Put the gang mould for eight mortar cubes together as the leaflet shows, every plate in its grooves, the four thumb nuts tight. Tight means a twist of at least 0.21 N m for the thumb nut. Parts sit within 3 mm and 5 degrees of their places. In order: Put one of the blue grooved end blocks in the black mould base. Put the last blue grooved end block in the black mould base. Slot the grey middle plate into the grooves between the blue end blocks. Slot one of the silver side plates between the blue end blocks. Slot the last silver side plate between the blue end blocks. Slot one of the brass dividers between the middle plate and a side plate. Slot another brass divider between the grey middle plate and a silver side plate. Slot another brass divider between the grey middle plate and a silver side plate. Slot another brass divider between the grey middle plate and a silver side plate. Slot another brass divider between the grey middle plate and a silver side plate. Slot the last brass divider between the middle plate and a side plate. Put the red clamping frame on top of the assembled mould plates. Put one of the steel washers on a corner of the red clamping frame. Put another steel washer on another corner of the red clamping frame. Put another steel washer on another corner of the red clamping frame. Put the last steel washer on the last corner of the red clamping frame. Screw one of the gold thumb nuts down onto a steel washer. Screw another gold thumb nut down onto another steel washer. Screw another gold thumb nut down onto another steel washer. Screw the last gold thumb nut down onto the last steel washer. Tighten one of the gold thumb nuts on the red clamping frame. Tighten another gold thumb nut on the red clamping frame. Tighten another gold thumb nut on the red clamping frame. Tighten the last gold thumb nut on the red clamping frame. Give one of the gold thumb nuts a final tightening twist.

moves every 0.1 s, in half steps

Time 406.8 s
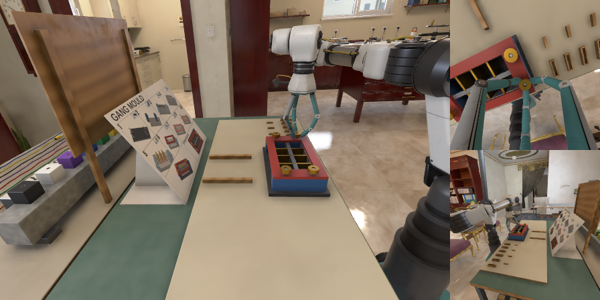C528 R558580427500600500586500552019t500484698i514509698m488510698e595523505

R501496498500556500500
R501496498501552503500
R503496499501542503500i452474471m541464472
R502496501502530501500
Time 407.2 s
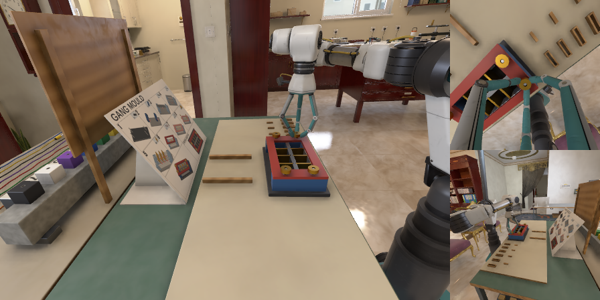C528 R558580426500600500598500520019t500484698i516507698m490511698e595523505

R500496500500524500500i451476471m538462472
R500496500500520500500
R500496500500520500500
R502496501500518500500i450477471m537461472
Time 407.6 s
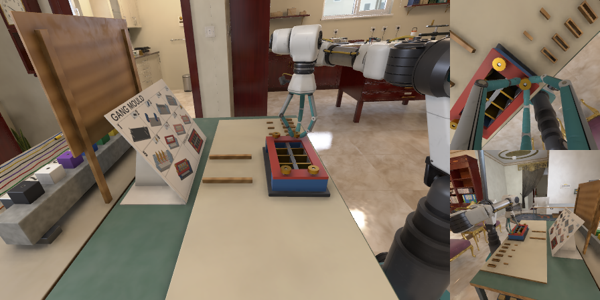C528 R558580426500600500600500507019t500484698i516507698m490511698e595523505

R501498498500500500500
hold
Ri450479471m537460472
hold
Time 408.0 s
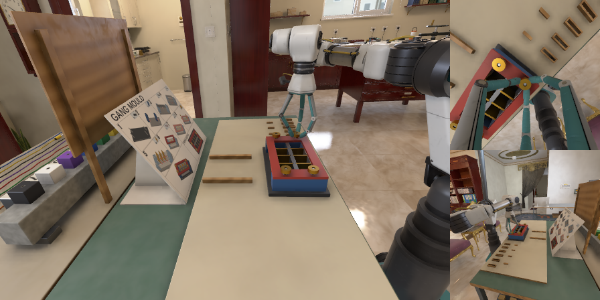C528 R558580426500600500600500508019t500484698i515507698m490510698e595523505

Rm537459471
Rt501536484i453478473m538462472
Rt500518494i476489490m520483490
R502496501t500499500i500499500m500500501
Ri501500500m499500500
R502496501t500499500i501500500m498500500
Rt500499500i501501500m499500499
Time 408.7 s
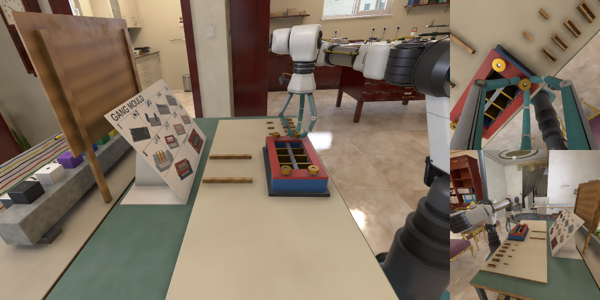C528 R558579427500600500600500507025t500481698i517509699m487513699e595523505

Rt500497500i502501500m498500500
Ri502501500
Rm498500500
R501494498t500501500m499500500
R501480498t500501500
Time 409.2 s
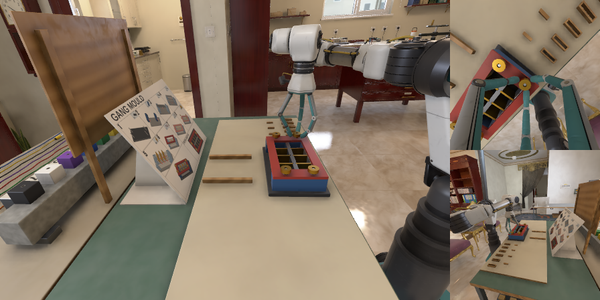C528 R558579427500600500600500507030t500479698i519510699m484513699e595523505

R499468497t500499500i501502500m496500500
R492462498t500497501
R478466499i502502500m496500500
R455478502t500498501i501501501m498500501
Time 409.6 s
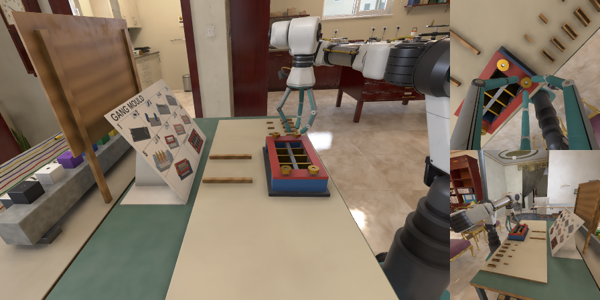C528 R556574427500600500600500507034t500477699i520512699m481513699e593523504

R436488503i501501501m498500501
R427496503t500499500
R432500503t500499500
R449512501
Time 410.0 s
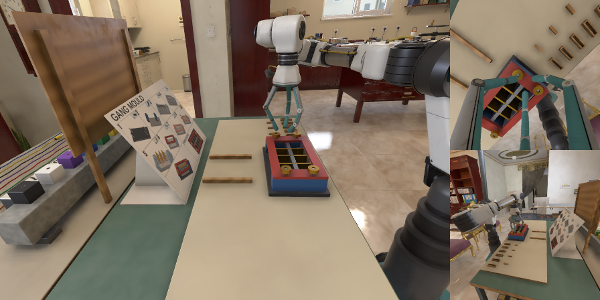C528 R545573428501600500600499507037t500475699i521513700m479513700e588523502

R468522500
R485530498
R496528500
R501518498
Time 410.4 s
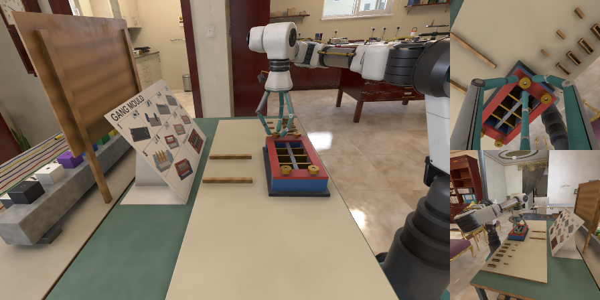C528 R540578428500600500600500507037t500475699i521513700m479513700e586524501

hold
hold
hold
R502498497t500502500i497498500m503498500
R502500497t500508500i492495500m508495500
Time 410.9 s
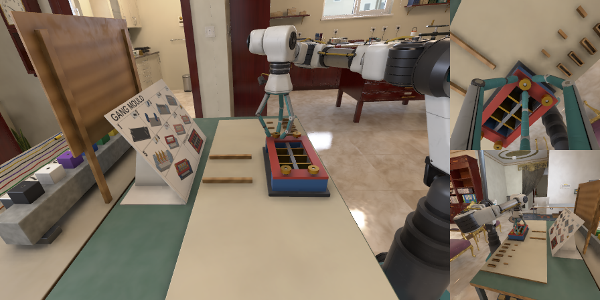C528 R540579428500600500600500507036t500476699i521512700m479512700e587525501

Rt500511500i490494500m510494500
Rt500505499i493496498m507496498
Rt500516494i477487490m522487490
Rt500531486i460477477m539477477
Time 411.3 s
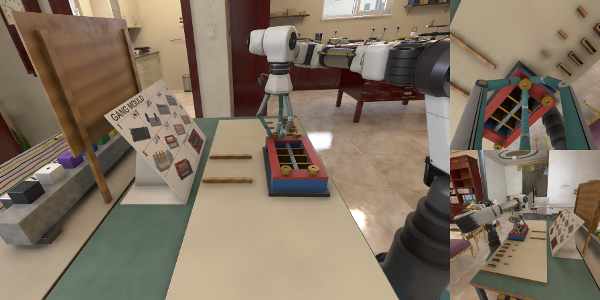C528 R540579428500600500600500507023t500482699i516509700m485509700e587525501

Rt500538481i451472469m548472469
Rt500530486i459478477m541477477
Rt500528488i461479479m540477478
Rt500532486i456477475m544474474
Rt500536484i452474471m548472470
hold
R504496497500504500500i452475471
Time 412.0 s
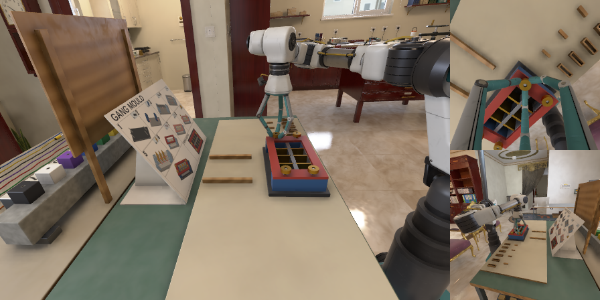C528 R540580428500600500600500507020t500485697i514507698m486508699e587525501

R504496497500512500500
R504496497500520500500
R504496497502526501500
R504496497501526503500t500535484i451477471
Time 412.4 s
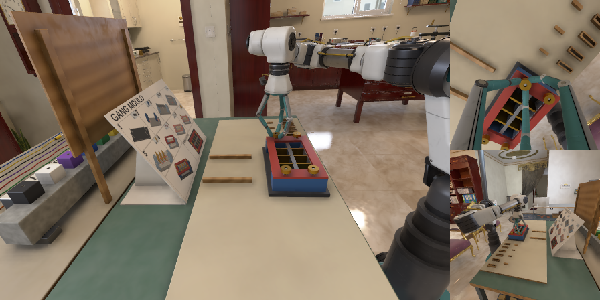C528 R540580428500600500600500496019t500485697i515506698m487510699e586525501

R504496497501526503500
R504496497500526500500t500532486i452481474m542471473
R504496497500528500500t500524491i460488482m533474481
R504496497500528500500t500527489i456487478m535472478
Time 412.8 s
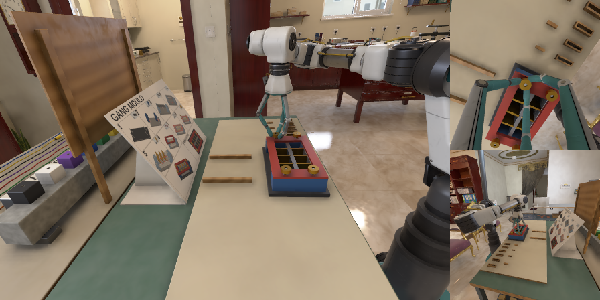C528 R540580428500600500598500480020t500485697i516504699m489511698e586525501

R503496499500528500500t500531486i451485474m539468474e510494506
R504496497500528500500t500535484i446484470m543465470
R504494497500528500500i446485470m542464470
R504494497500524500500i445487471m541462470
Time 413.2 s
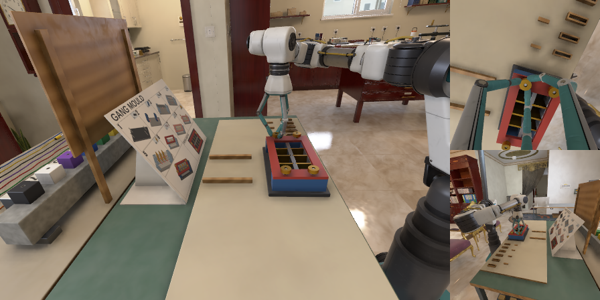C528 R540580428500600500594500465020t500485697i517502698m490513698e587524501

R504494497500518500500i445488471m540460470
R504494497500514500500i444490471m540459469
R504496497500512500500i444491471m539458469
R504496497500510500500i444492471m539457468
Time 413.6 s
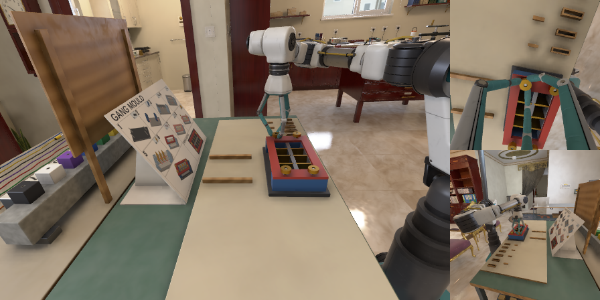C528 R540580428500600500591500458019t500485697i516502698m490513698e587524501

R504494497502510501500t501534485i443493471m538456469
R504494497502510501500t501534485i443494471m537456470
R504494497499510502500t501534485i443495471m537455469
R504496497499510502500
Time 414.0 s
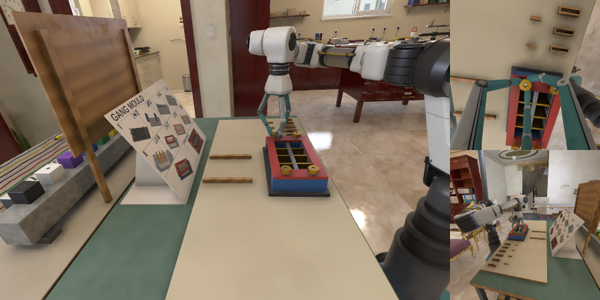C528 R540580428500600500589500454019t500485697i516502698m490513698e587524501

R504496497500510500500t501534485i442497471m536454469
R502496497500512500500t501534485i442498471m536453469
R502494497500512500500
R504494497500512500500t501534485m535451468
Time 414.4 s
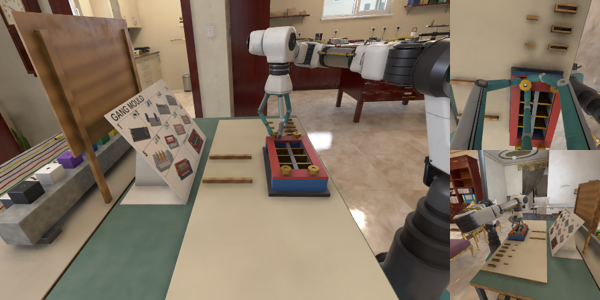C528 R540580428500600500586500449020t500485697i516502698m490513698e587524501

R504498497500498500500
Rt501534485m534450468
Rt501534485i442499471
Rt501534485
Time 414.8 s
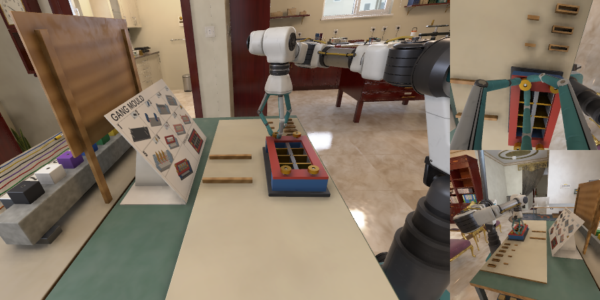C528 R540580428500600500587500451019t500485697i516502698m489512698e587524501

Rt501534485
Rt501528489i451497478m531459475
R502496497t500511497i481499495m513486494
R502494497t500499500i501500500m500501500
Rm499500500
R504496497t500499500i501501500m498500500
Rt500499500m498500500
Rt500497500i501503500m497501500
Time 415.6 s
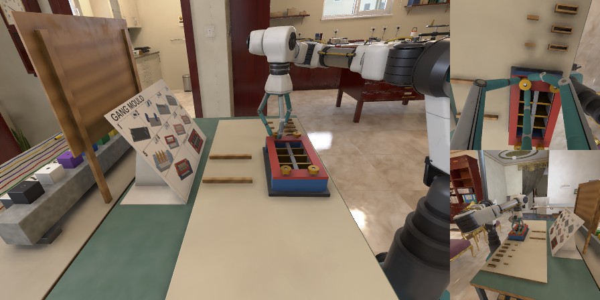C528 R540579428500600500587500451025t500482698i519503699m487514699e587524501

hold
Rt500498499i501502499
R501490498t500499500i502503500m497500500
R501474498500498500500t500498501i502505500m495499500
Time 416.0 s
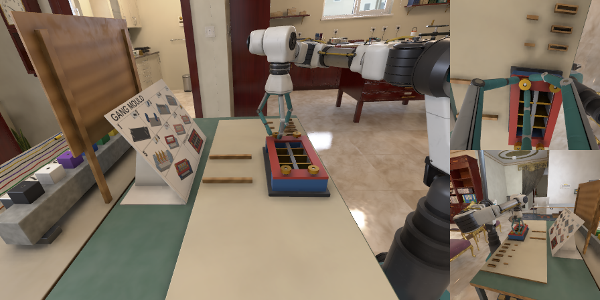C528 R540579428500600500587500451031t500479697i521506698m484515699e587524501

R502460492500494500500t500498502i501505501m495498501
R500456479502490501500t500498502i500504501
R499464456502486501500t500498501
R496478429500482500500m499499500
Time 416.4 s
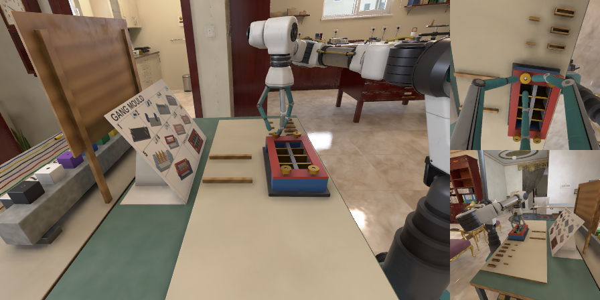C528 R540574426500600500589500454036t500476699i522511699m479513700e583523499

R495488403500476500500i500501500
R492494383500472500500
R493496370500470500500e397494417
R491498364500468500500e399492409
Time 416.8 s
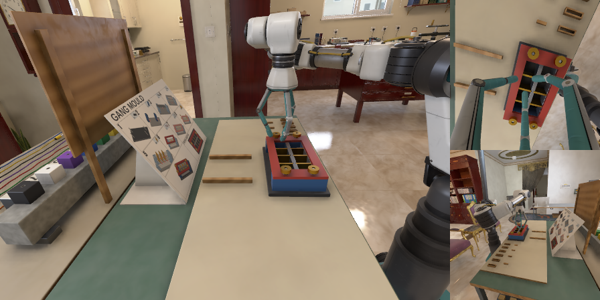C528 R538572408500600500595500469037t500475699i522512699m479512700e566522488

R493498365499468502500
R494498368499468502500e418482401
R492498379499472502500e433470410
R495498394500476500500
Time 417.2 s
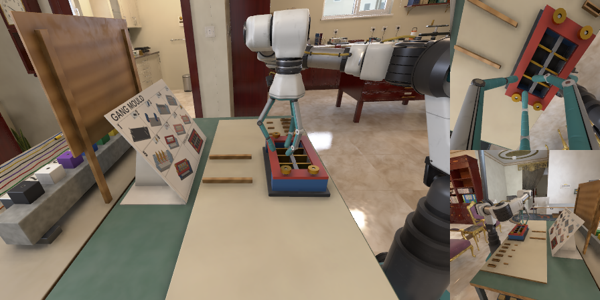C528 R536572388500600500599500485037t500475699i522512699m479512700e550519470

R497508416500480500500
R498524442499482502500
R499534465497488501500
R502536485497492501500
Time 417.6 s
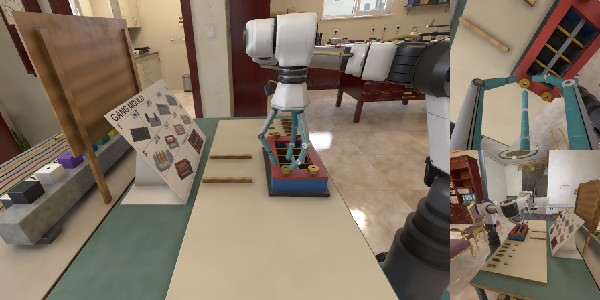C528 R535575374500600501600500497037t500475699i522512699m479512700e544518460

R503528495
hold
hold
hold
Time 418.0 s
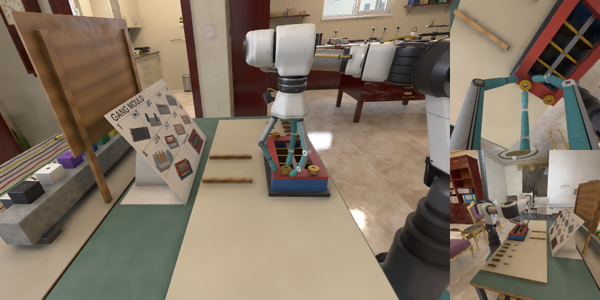C528 R535579374500600500600500499037t500475699i522512699m479512700e544520461

hold
R504500497t500505500i496498500m505497500
R504502497t500510500i491495500m509495500
R504502497t500504499i494497498m506497498
Rt500516494i479488491m521488491
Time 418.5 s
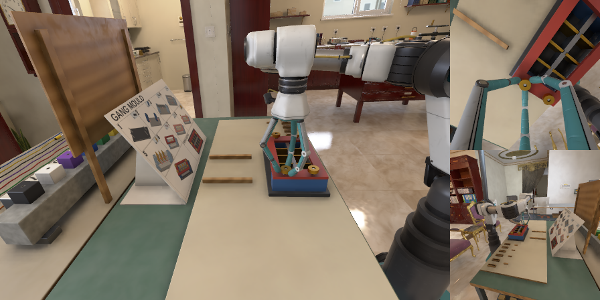C528 R535579374500600500600500499024t500482699i516509699m484509699e544521461

R503500499t500527488i467481483m535480482
Rt500527489i466481484m535480483
hold
Rt500525491i468483485m536479483
hold
Rm536479482
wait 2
R504498497502508501500
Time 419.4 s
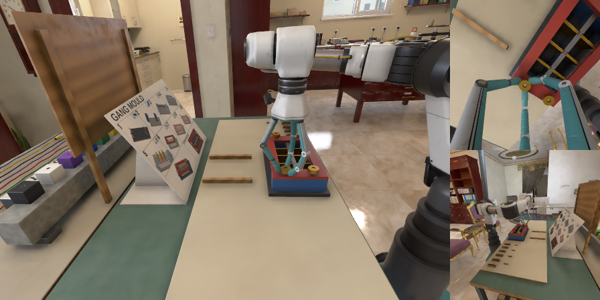C528 R535580374500600500600500499020t500484697i514507698m485509698e544521461

R504498497502518501500
R504498497500524500500
R504498497500526500500i467485484m535479482
R503498499500526500500
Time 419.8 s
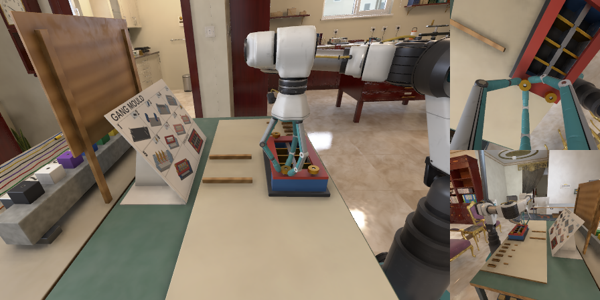C528 R535580374500600500599500486020t500484697i515505698m486510698e544521461

R503498499500528500500t500527490i463485483m535476481
R503498499500528500500t500531487i458484479m539472477
R503498499500528500500t500534485i453482475m543468473
R503498499500526500500t500536484i450482473m544466471
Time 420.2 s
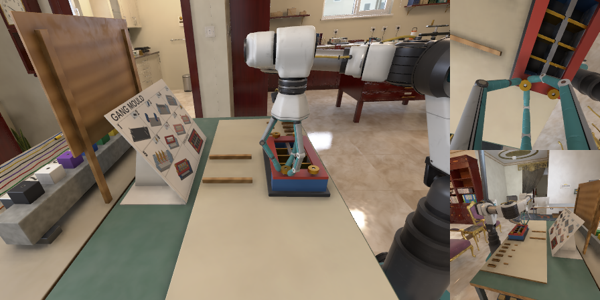C528 R535580374500600500595500470019t500485697i515503697m488512698e544521461

R504496497502526501500i450484473m543465471
R503496499502528501500i449486473m542463471
R504496497500528500500
R504496500500528500500t500535484i448488473m541460470
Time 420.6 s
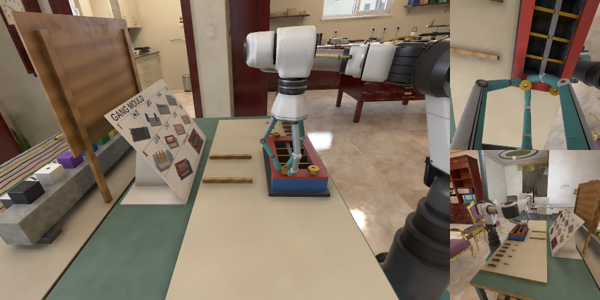C528 R535580374500600500590500456019t500485697i516501697m490514698e544520460

R504496500500526500500i447490474m540459470e503496506
R505496498500522500500i447492474m539457469
R505496498500516500500i447493474m537456470
R505496498500512500500i447495474m536455470
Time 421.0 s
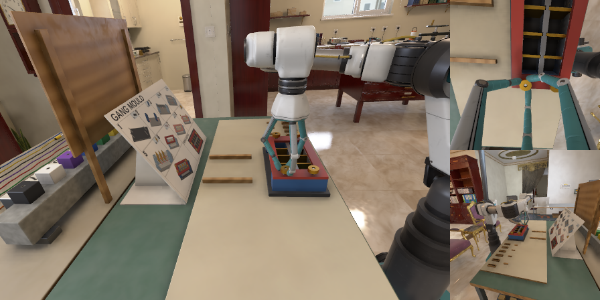C528 R535580374500600500585500447019t500485697i516500697m491514698e544520461

R505496498500512500500t501535484i446496474m535454470
R504498497500498500500t501535484i446497474m535453470
Rt501535484i446498475m534452470
Ri446500474m534451469
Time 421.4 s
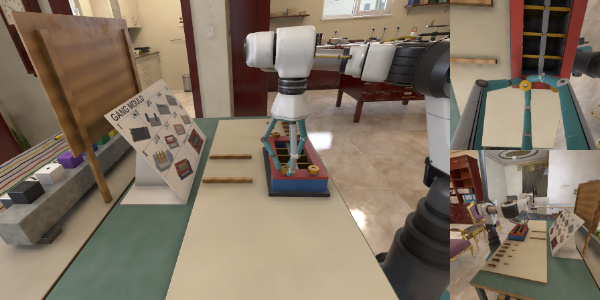C528 R535580374500600500584500446019t500485697i516501697m490514698e544520461

hold
Rt501535484i445501475m533449469
R504496497t501518493i472493489m524477487
Rt500499500i500500501m500500501
Ri501500500m499500500
Rt500499500i501502500m498500500
R503496499t500499499m498500499
Rt500499500i501502500m498501500
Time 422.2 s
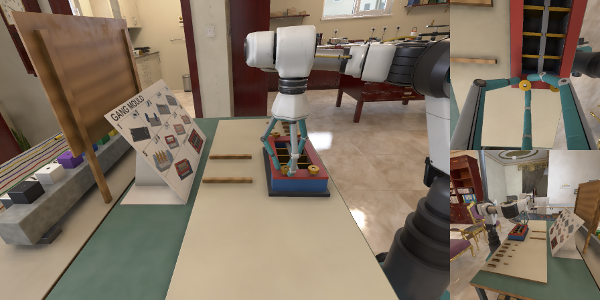C528 R535580374500600500584500446026t500481697i518502698m487516698e544520461

Rt500498500i502503500m497501500
Rt500498500m498501500
R502496497t500499500i501501500
R502486497500496500500t500498501i501504501m496498501
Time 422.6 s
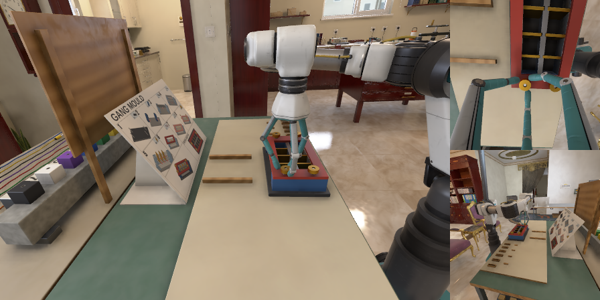C528 R535579374500600500584500446030t500479697i520504698m485517698e544520461

R504474497500490500500t500497502i501506501m495497501
R505466498500480500500i501506501m495497501
R513464498502470501500t500498501i501504501
R525474496502462501500m498499500
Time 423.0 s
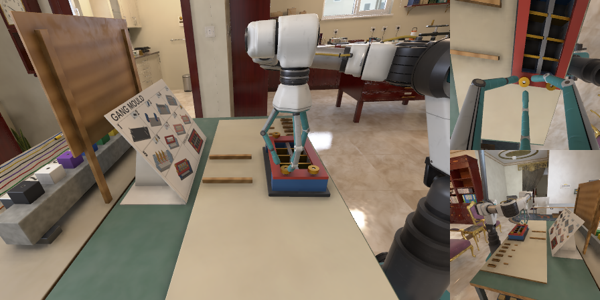C528 R536574374500600500590500457036t500476699i521511699m480513699e544518460

R538484494500458500500
R547492494500454500500t500499500i500501500
R550496496500454500500
R551498494500454500500
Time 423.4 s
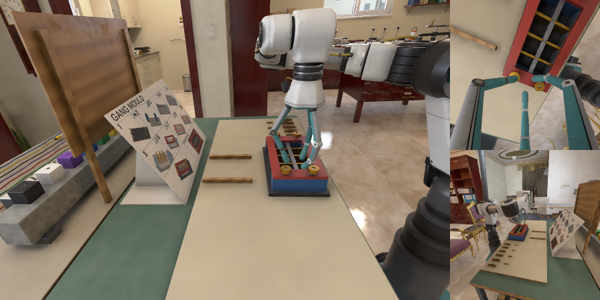C528 R544573373500600500598500482037t500475699i521512700m479513699e544517460

R551498494500454500500
R549500495500456500500
R544504495500458500500
R534512496502462501500
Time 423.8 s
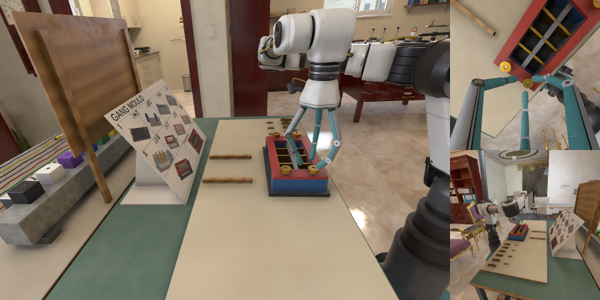C528 R551574372499600500600501508037t500475699i521512700m479513699e543518459

R523520497503470499500
R511526497501480498500
R505528498
R503520499500496500500
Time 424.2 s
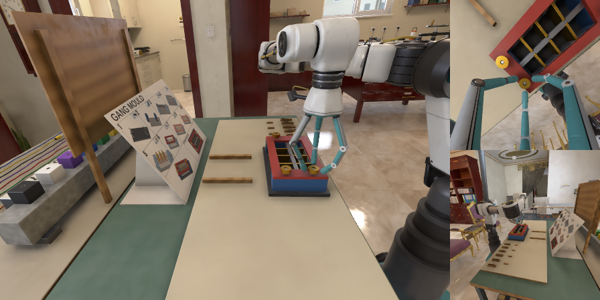C528 R553578372500600500598500519037t500475699i521512700m479513699e543521458

hold
hold
hold
R502500497t500502500i497499500m502499500
Rt500508500i493496500m507496500
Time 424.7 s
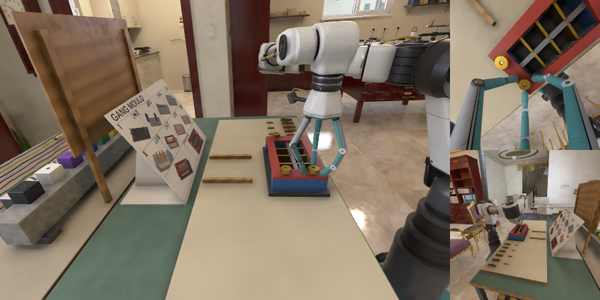C528 R553579372500600500598500519036t500475699i521512700m479512699e543522458

R502500497t500512500i490494500m510494500
Rt500509497i488493496m512493496
Rt500522491i471483486m528483487
Rt500535483i455474473m544474474
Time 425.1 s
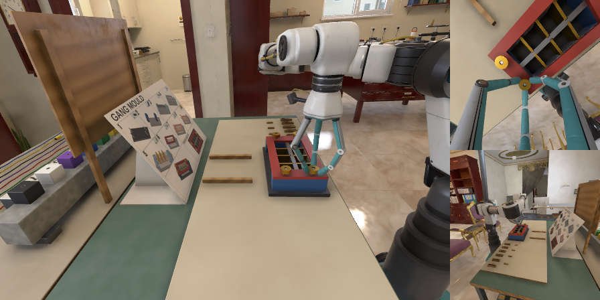C528 R553579372500600500598500519021t500483698i514509699m485509699e542522458

Rt500539482i453471470m547472471
Rt500537482
Rm546471471
hold
Ri455470471
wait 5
R504496497500508500500i455469471m546470471
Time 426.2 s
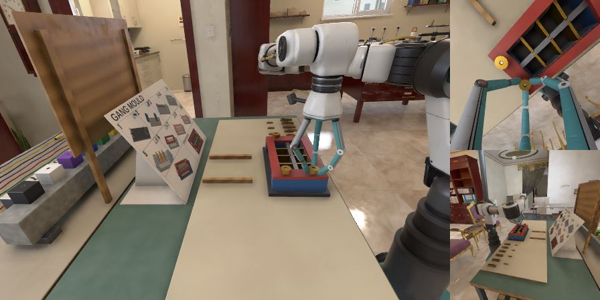C528 R553579372500600500598500519020t500484697i513509699m486509698e542522458

R504496497500516500500
R504496497499524502500
R503496499499526502500e506492510
R503496499499528502500t500537483i454471470m544469471
